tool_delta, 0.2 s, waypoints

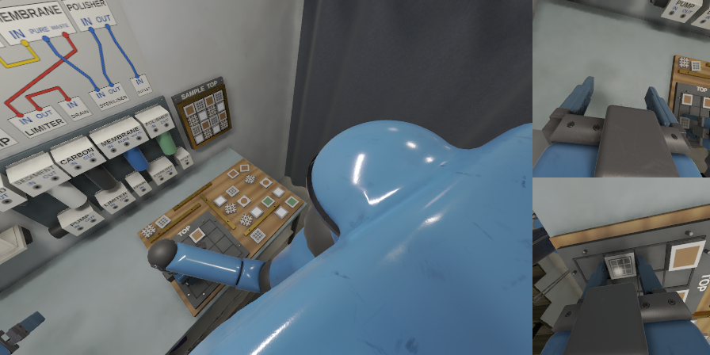R -280 771 179, 1 100 0, -73 0 68, 56. L -562 554 -5, -44 80 41, 68 0 74, 94. Base. Camera 820, 0 77 63, 100 0 0

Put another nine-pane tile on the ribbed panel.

R499499486500500501500 L500500500 B500500500
